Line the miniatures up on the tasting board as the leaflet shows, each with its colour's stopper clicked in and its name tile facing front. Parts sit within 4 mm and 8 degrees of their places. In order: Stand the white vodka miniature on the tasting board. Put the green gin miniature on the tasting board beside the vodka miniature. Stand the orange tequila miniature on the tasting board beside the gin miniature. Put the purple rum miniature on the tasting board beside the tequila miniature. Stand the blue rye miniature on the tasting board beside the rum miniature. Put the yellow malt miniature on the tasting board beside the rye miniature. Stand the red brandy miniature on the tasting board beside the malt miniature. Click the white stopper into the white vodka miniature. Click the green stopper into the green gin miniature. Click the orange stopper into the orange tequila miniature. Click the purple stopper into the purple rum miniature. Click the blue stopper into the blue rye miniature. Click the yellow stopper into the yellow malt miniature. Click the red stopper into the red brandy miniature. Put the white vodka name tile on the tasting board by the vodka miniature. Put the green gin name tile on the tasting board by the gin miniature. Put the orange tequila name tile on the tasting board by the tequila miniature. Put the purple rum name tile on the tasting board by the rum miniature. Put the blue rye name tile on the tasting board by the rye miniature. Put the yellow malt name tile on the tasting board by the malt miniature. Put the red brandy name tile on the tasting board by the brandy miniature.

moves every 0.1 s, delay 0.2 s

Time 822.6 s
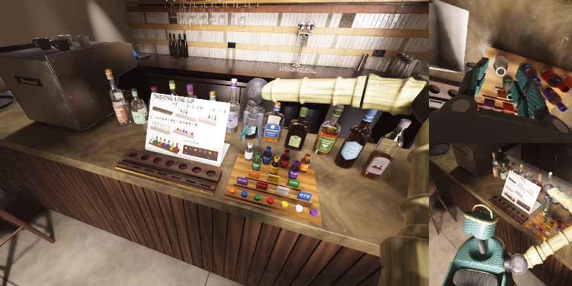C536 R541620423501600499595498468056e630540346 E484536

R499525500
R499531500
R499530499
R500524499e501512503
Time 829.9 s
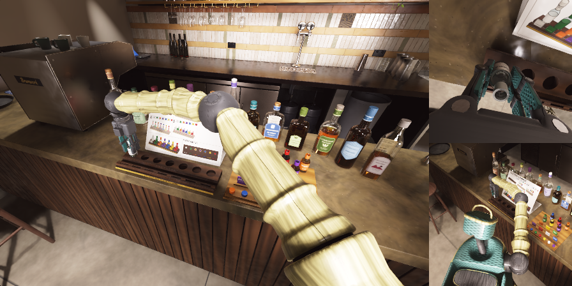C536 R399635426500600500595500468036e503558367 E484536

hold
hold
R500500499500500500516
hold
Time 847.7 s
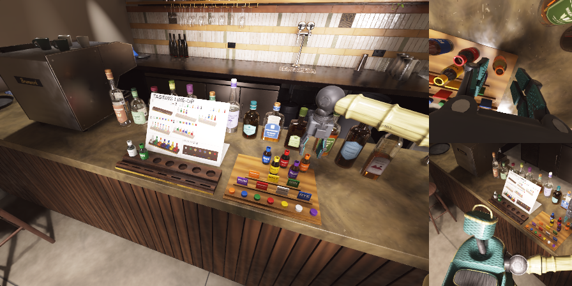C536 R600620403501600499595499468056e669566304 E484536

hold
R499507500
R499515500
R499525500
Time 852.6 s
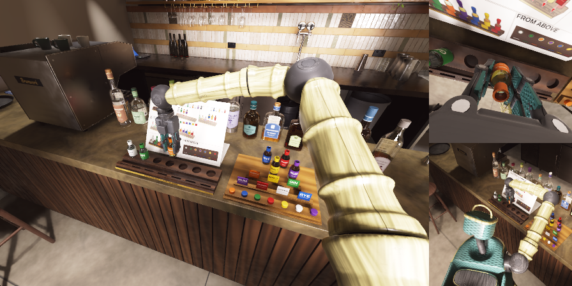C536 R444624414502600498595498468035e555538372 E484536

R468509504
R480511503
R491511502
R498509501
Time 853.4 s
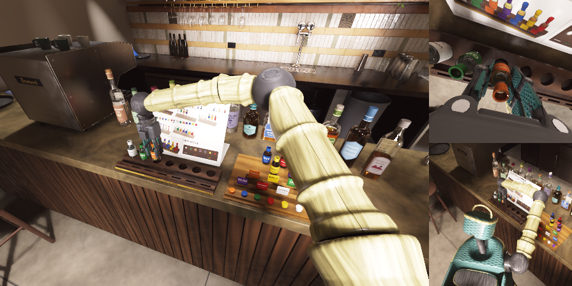C536 R431630415501600499595499468035e540543373 E484536

R500500500
R500501500
R500502500
R500504500
R500504500
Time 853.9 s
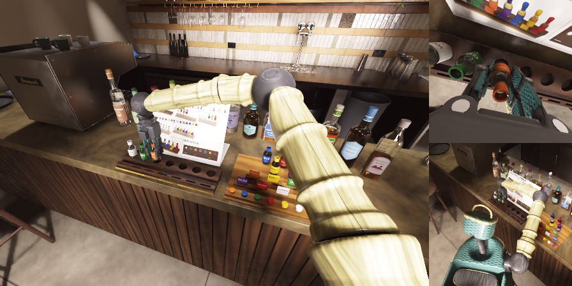C536 R431631415501600499595499468035e540544374 E484536

R500504500
R500504499
R500505499
R500505500
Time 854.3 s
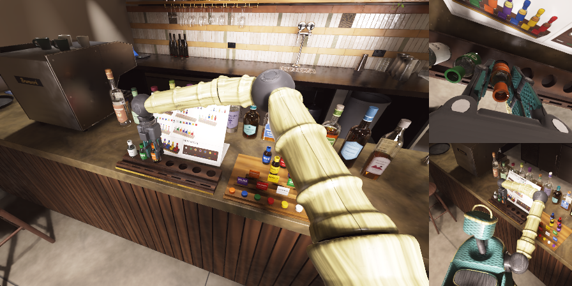C536 R431633415501600499595499468035e540545374 E484536

R500504500
R500504500
R500504499
R500503499
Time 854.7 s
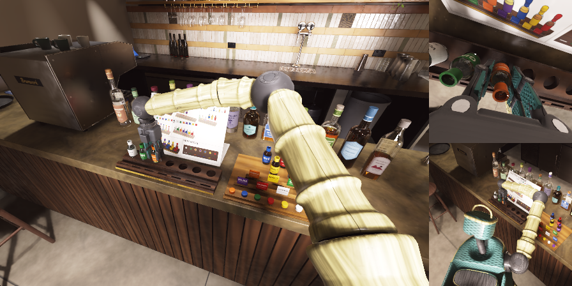C536 R431635415501600499595499468035e540546374 E484536

R500501500
hold
hold
hold
R500500500500499500517
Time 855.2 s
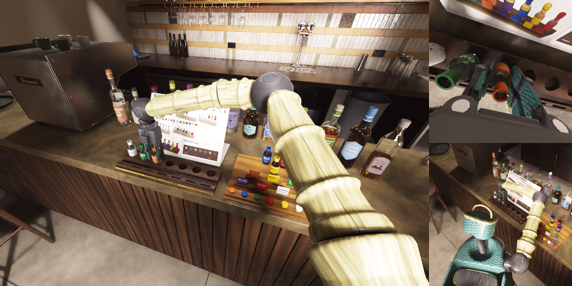C536 R431636415501600499595499468035e539546374 E484536

hold
hold
hold
hold
hold
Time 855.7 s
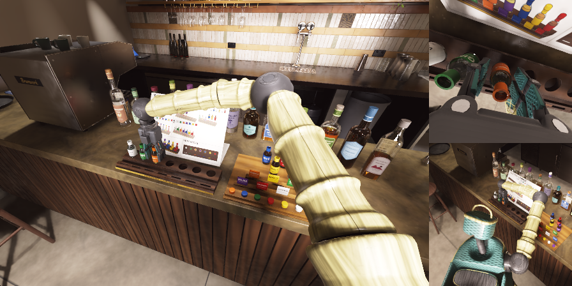C536 R431636415501600499595499469053e539546374 E484536

R500490499
R500478499
R502462499
R505453497500500500504
R516450493
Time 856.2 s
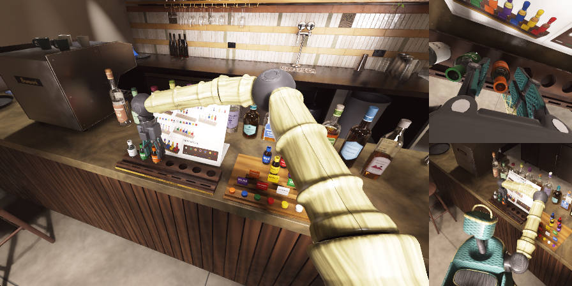C536 R432625415501600499595499469053e541542373 E484536

R529458489
R542472486
R550487483
R554497482
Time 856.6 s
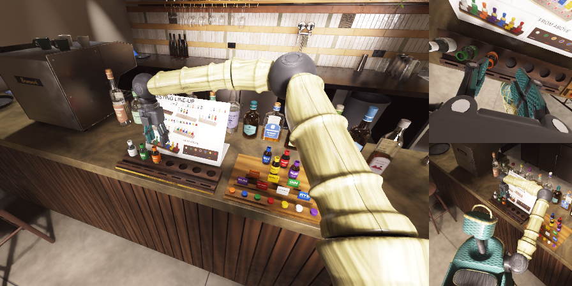C536 R443610411501600500595499469057e554532370 E484536

R554501483
R555503485
R556504487
R557504490
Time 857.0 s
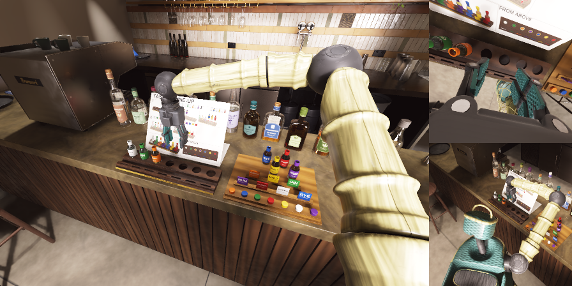C536 R466609404501600500595499469056e578529366 E484536

R557503492
R557504493
R557503494
R557503495
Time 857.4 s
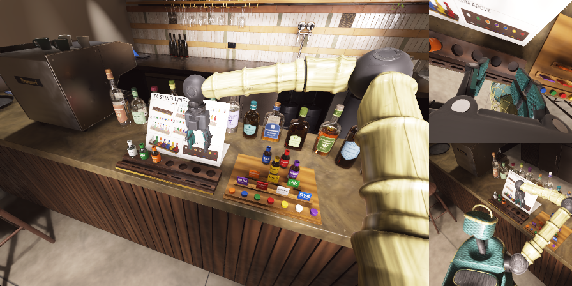C536 R490611400501600500595499469057e601531359 E484536

R557504495
R557504495
R557503495
R558503495
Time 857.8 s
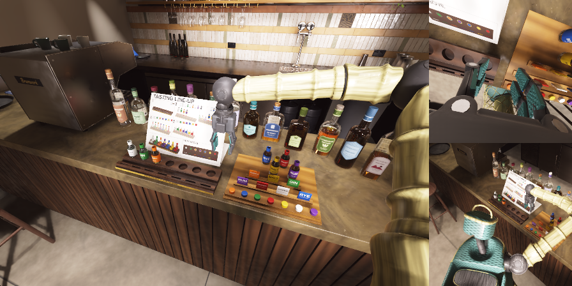C536 R518612398501600499595499469057e623535349 E484536

R557503495
R557503495
R557503495
R557503495e540527465
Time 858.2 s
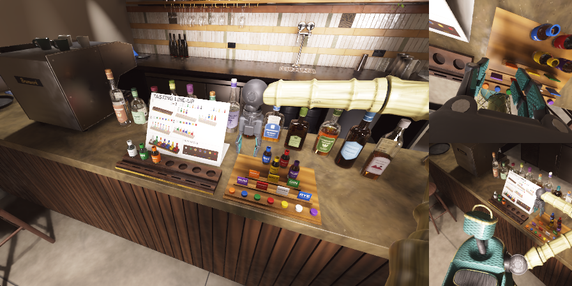C536 R539613396500600499595499469057e642542335 E484536

R557503495
R557504494
R555503495
R551503495
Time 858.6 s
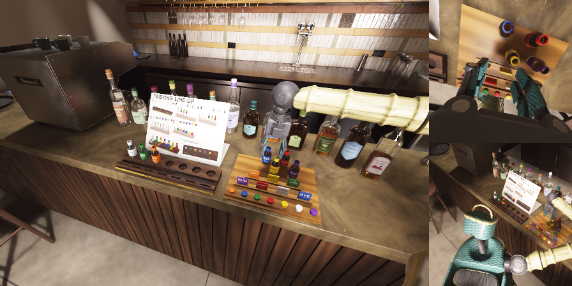C536 R566614394500600499595500469057e658553320 E484536

R544504496500501499500
R533507497
R521510498
R510510499
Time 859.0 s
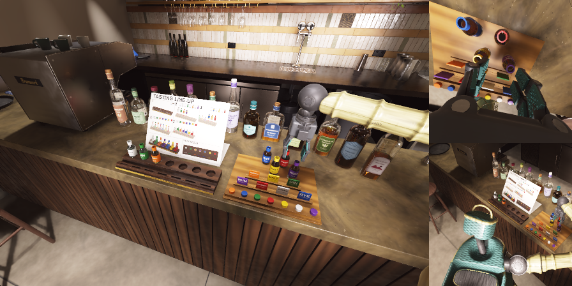C536 R583616392500600499595500468057e667563307 E484536

R502509499
hold
hold
R500499500
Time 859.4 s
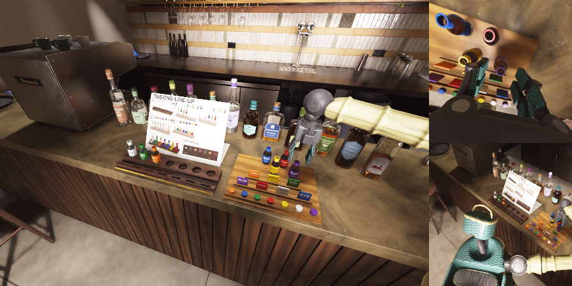C536 R585619392501600499595499468057e668565306 E484536

hold
R499501500
R499507500
R500514500
R500524500
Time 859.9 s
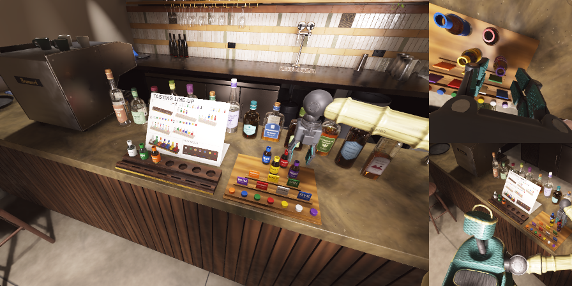C536 R585622392501600499595499468056e668565306 E484536

R499531499
R499531499
R499524500
R499516500
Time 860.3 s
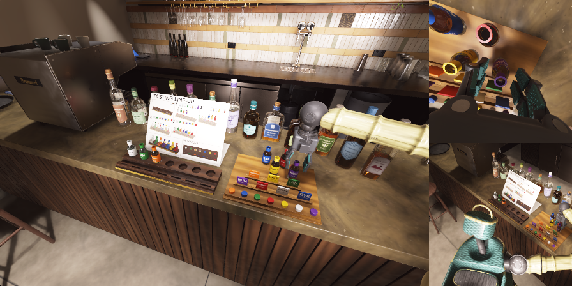C536 R585634392501600499595499468057e668567306 E484536

R500509499
hold
hold
R499499500500500500468
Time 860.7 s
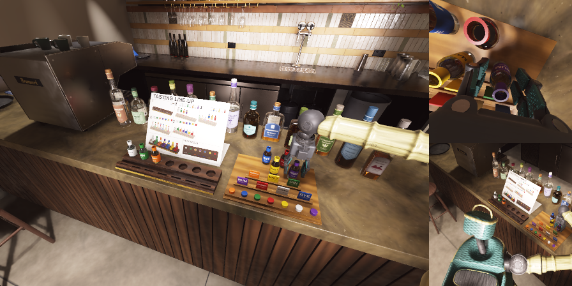C536 R585638392501600499595499468057e668567306 E484536

hold
hold
hold
hold
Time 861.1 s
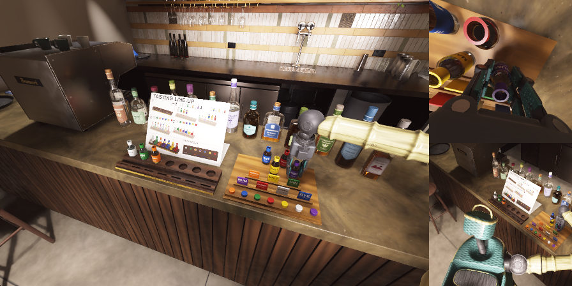C536 R585637392501600499595499468035e668567307 E484536

hold
R499491500
R499480499
R495464498
R489454497
R476455494
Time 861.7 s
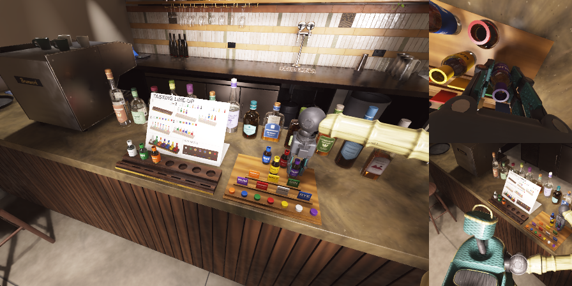C536 R585632392501600499595499468035e668566306 E484536

R463463491
R453478489
R447491488e480479528
R445500489
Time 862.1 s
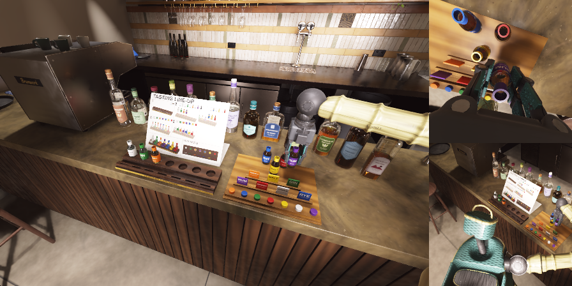C536 R571614389501600499595498468035e663557313 E484536

R444504492
R444505496
R443505500
R443504504
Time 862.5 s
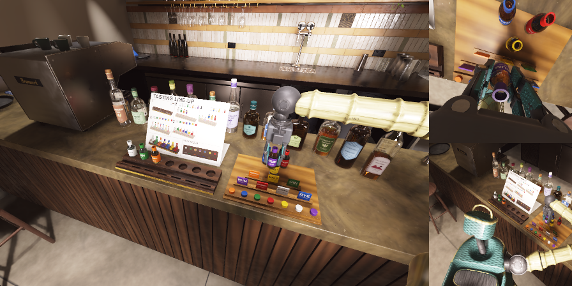C536 R548616385502600499595498468035e651547327 E484536

R444505508e457482537
R445505512e456487536
R445506514
R445505515
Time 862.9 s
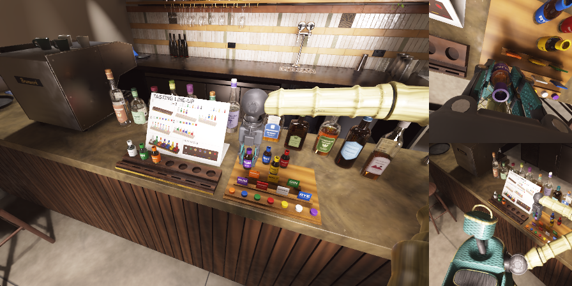C536 R527617388502600499595498468035e633539343 E484536

R445505515
R446505515
R446505515
R446505515
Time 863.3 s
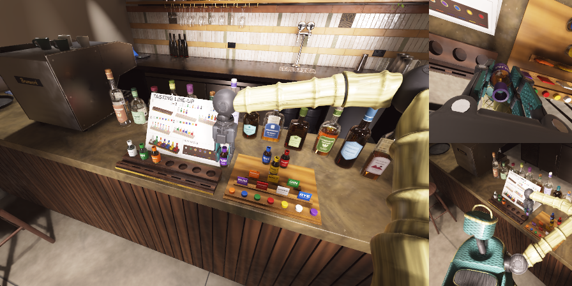C536 R504620394502600499595498468035e611535356 E484536

R445505515
R445506515
R446505515
R447506515
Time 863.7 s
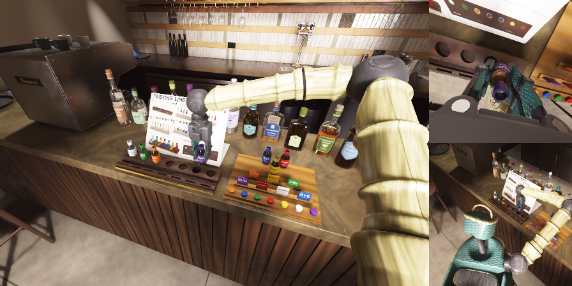C536 R481622400502600499595498468035e588534366 E484536

R448505515
R452505513
R459504512
R471508509
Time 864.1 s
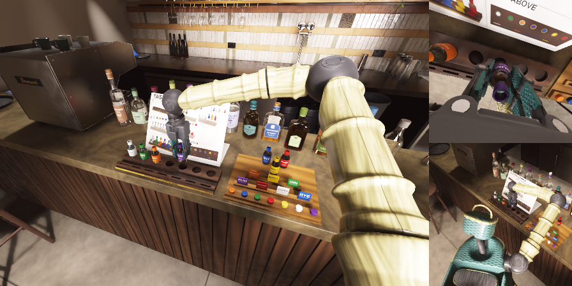C536 R459625406502600499595498468035e566536371 E484536

R482512506
R492512503
R497509501
hold
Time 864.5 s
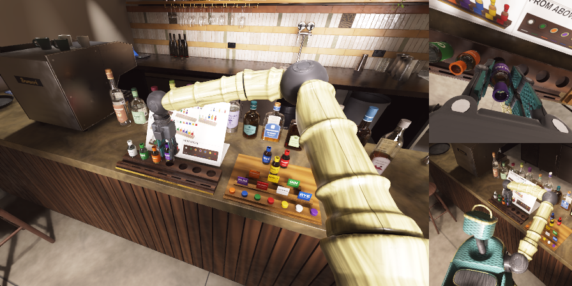C536 R448629410502600499595498468035e557540373 E484536

hold
hold
R500501500
R500502500
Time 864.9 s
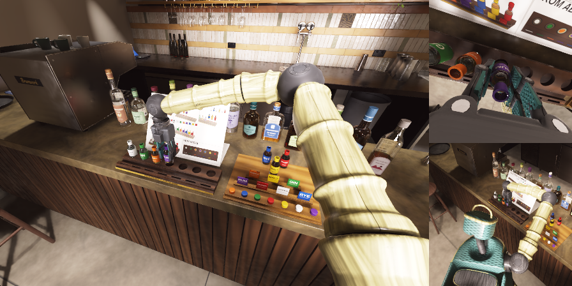C536 R447630410501600499595499468035e557540373 E484536

R500503500500499500500
R500504499
R500504499
R500504500
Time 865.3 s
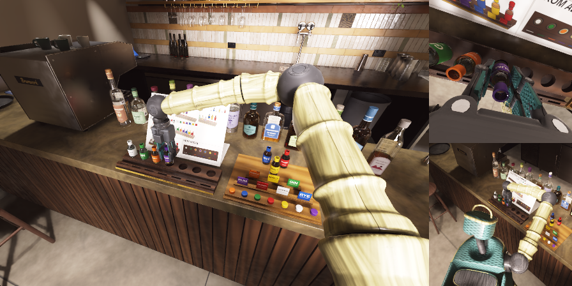C536 R448632410501600499595499469035e557541373 E484536

R500504500
R500505500
R500505500
R500504500
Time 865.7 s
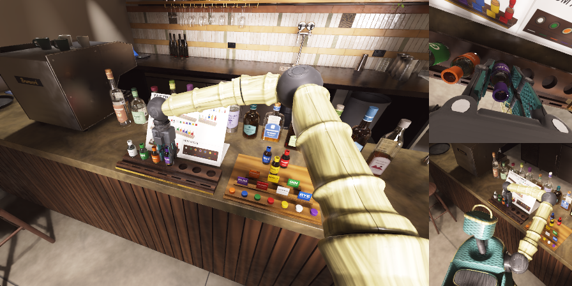C536 R448634410501600499595499469035e557542374 E484536

R499504499
R499504499
hold
R500500500
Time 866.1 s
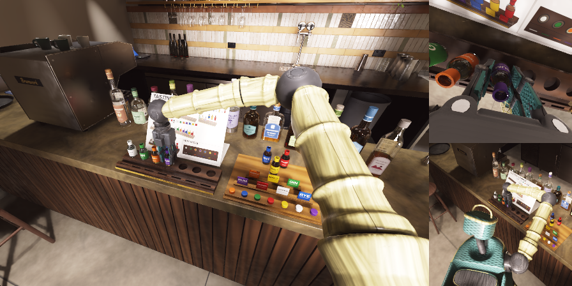C536 R447636410501600499595499469035e557543374 E484536

hold
hold
R500500500500500500517
hold
hold
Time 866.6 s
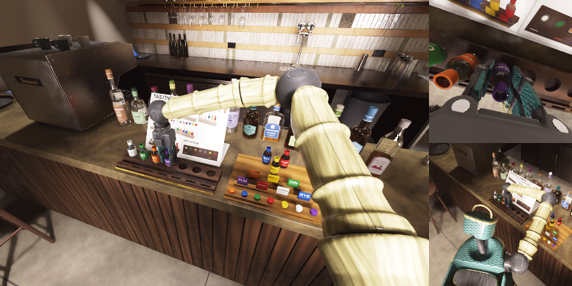C536 R448636410501600499595499469039e557543374 E484536

hold
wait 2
R500491499
R500480499
R501464499
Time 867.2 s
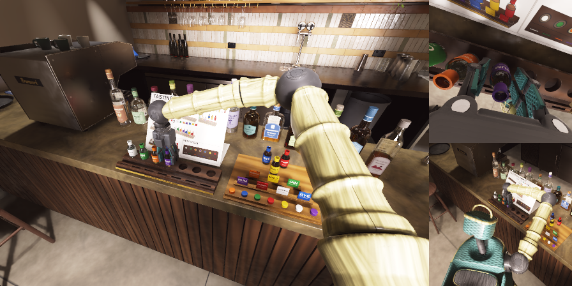C536 R448635410501600499595499469052e557543374 E484536

R505455498500500500504
R517455496
R531464493
R544479491
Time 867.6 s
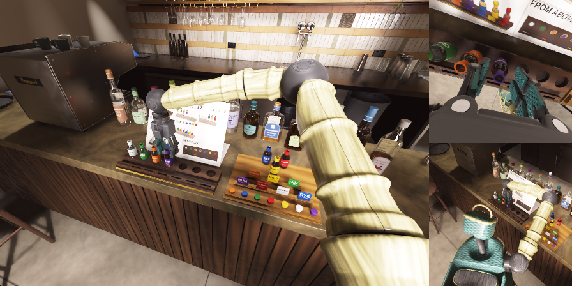C536 R449620409501600500595499469056e562534371 E484536

R552493491
R555501493
R555502497
R555502501
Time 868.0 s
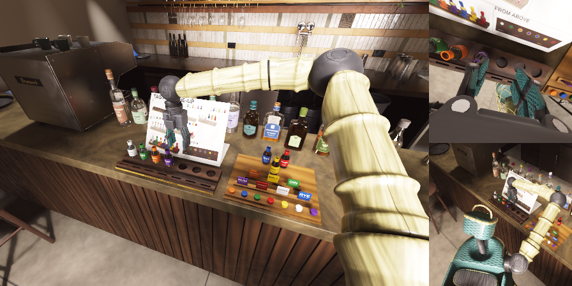C536 R468613406501600500595500469056e582531366 E484536

R556502504
R556502506
R555502507
R554502507e542513483
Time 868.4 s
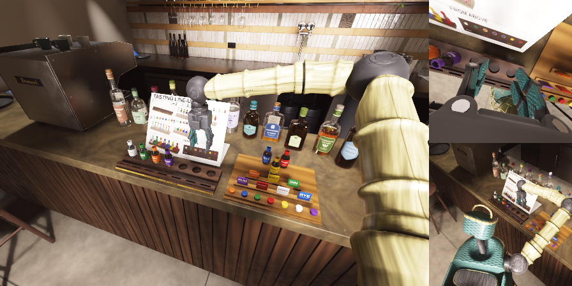C536 R492613407500600500595499469056e603533359 E484536

R554501507
R554501507500501499500
R554501507
R554502506
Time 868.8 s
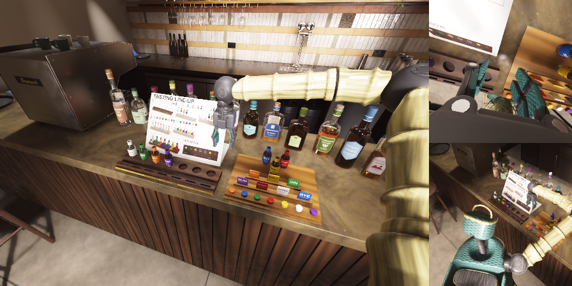C536 R516614410500600499595499469056e622538351 E484536

R554502507
R553501507
R551501507
R546501506
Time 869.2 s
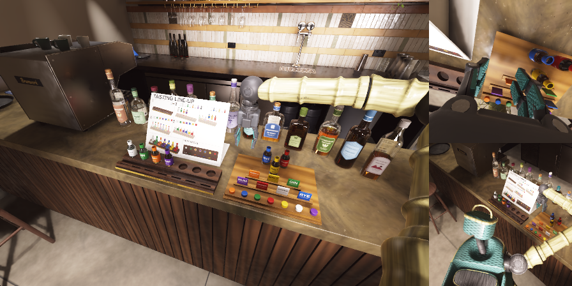C536 R542615414500600499595499468056e637543341 E484536

R540501505
R529505504
R518509502
R508510501
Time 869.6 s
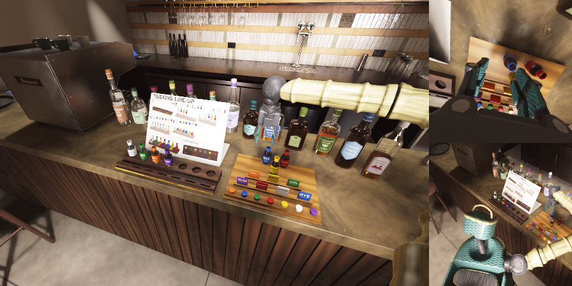C536 R558615416500600499595499468056e646547333 E484536

R501508500
R499504499
hold
R499499500
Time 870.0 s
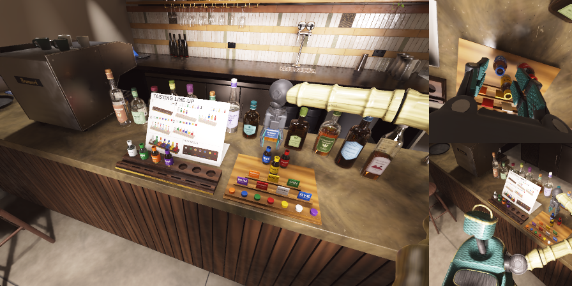C536 R562620416501600499595499468056e647549333 E484536

hold
hold
hold
R499506499
R499515500
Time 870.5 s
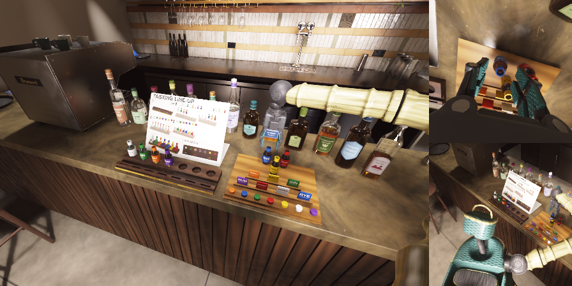C536 R561620416501600499595499468056e647549333 E484536

R499525500
R499531500e499513505
R500531499e500513504
R500525499
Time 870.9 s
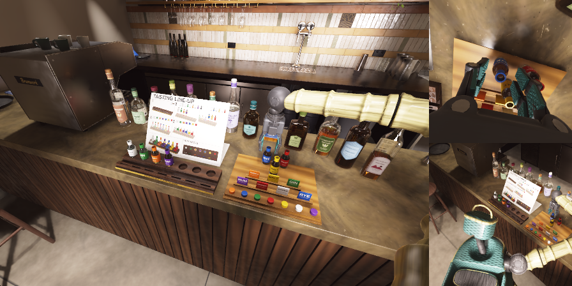C536 R561629416501600499595499468056e646552334 E484536

R499515499
R499509499
hold
hold
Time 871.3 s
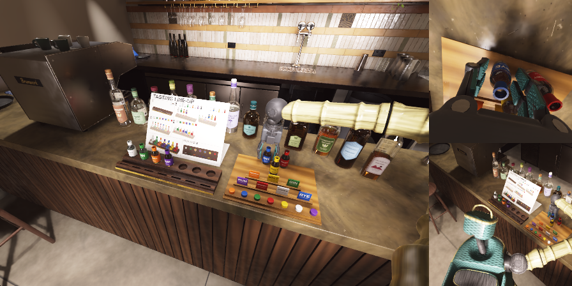C536 R561638416501600499595499468056e646555335 E484536

R500499500500500500468
hold
hold
hold
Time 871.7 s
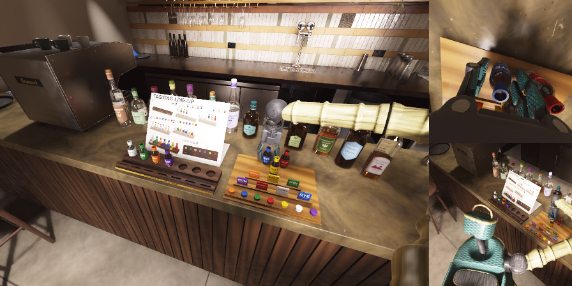C536 R561638416501600499595499468036e646555335 E484536

hold
hold
R496492499
R489485497
R471485492
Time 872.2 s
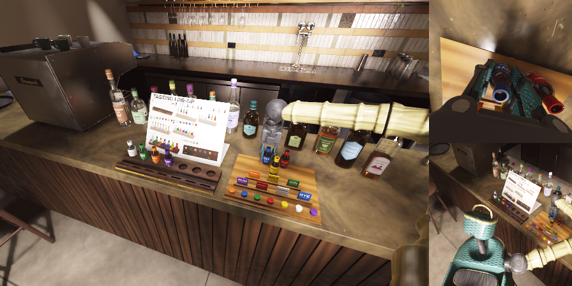C536 R561637416501600499595499468035e646554335 E484536

R454491488
R445494486
R444495486
R445495486
